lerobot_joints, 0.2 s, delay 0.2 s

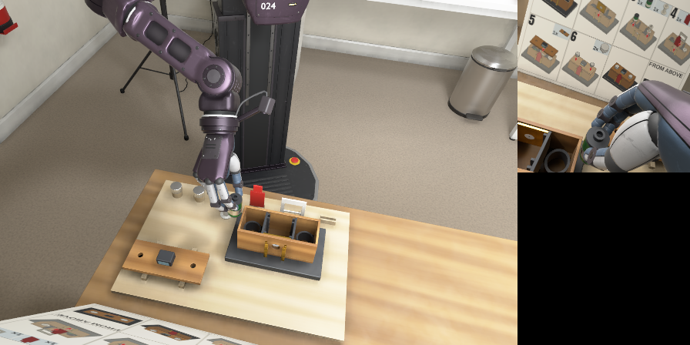R joints 100 46 -115 93 -127 55 -71, 622 -212 139, 21 28 -94, 80 -60 0, 19, tips 12 23 105, 20 55 106, 6 55 105, -8 35 50, -18 34 46. Torso joints 621. Camera 1034 -285 649, -66 18 -73, 23 97 4
{"j1.pos": 100.1, "j2.pos": 45.6, "j3.pos": -115.5, "j4.pos": 92.9, "j5.pos": -126.6, "j6.pos": 54.7, "j7.pos": -71.1, "grip.pos": 24, "thumb_x.pos": 12.4, "thumb_y.pos": 23.4, "thumb_z.pos": 104.9, "index_x.pos": 20.0, "index_y.pos": 54.9, "index_z.pos": 105.8, "middle_x.pos": 5.7, "middle_y.pos": 55.5, "middle_z.pos": 105.4, "ring_x.pos": -8.1, "ring_y.pos": 34.7, "ring_z.pos": 50.1, "little_x.pos": -18.0, "little_y.pos": 33.9, "little_z.pos": 45.8, "t1.pos": 621.3}

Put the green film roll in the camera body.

{"j1.pos": 100.7, "j2.pos": 39.8, "j3.pos": -117.4, "j4.pos": 89.6, "j5.pos": -124.8, "j6.pos": 52.9, "j7.pos": -71.9, "grip.pos": 6, "thumb_x.pos": 13.4, "thumb_y.pos": 30.7, "thumb_z.pos": 103.4, "index_x.pos": 19.3, "index_y.pos": 50.7, "index_z.pos": 104.8, "middle_x.pos": 5.6, "middle_y.pos": 52.3, "middle_z.pos": 104.4, "ring_x.pos": -8.1, "ring_y.pos": 34.8, "ring_z.pos": 49.9, "little_x.pos": -17.8, "little_y.pos": 33.9, "little_z.pos": 45.9, "t1.pos": 617.4}
